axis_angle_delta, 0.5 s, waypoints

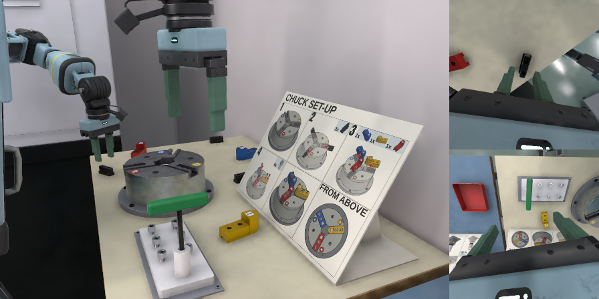R 312 -387 300, 0 0 -100, 0 100 0, 110. L 351 239 62, 1 0 -100, -93 -37 -1, 37. Base. Camera 51 -832 413, 55 78 -31, 81 -58 -2

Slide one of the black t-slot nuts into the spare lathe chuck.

right position: 0.0 0.0 0.0
left position: -0.1 0.0 -2.8; rotation: 0.05 0.13 -0.99 0.5
base: 0.0 0.0 0.0
